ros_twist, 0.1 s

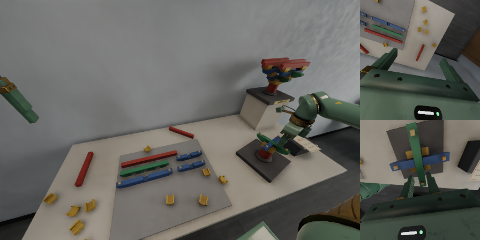R 302 -623 171, 1 0 -100, 19 -98 0, 32. L 470 249 440, 0 0 -100, 0 100 0, 110. Base. Head -23 38. Camera 141 -34 599, 73 -31 -62, -39 -92 0

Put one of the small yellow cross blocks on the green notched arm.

right_twist: {linear: {x: 0.005, y: 0.100, z: 0.044}, angular: {x: 0.04, y: -0.22, z: 0.49}}
right_gripper: {position: 0.048}
left_twist: {linear: {x: 0.000, y: 0.000, z: 0.000}, angular: {x: 0.00, y: 0.00, z: 0.00}}
left_gripper: {position: 0.110}
cmd_vel: {linear: {x: 0.000, y: 0.000}, angular: {z: 0.00}}
head: {pan: 0.00, tilt: 0.00}
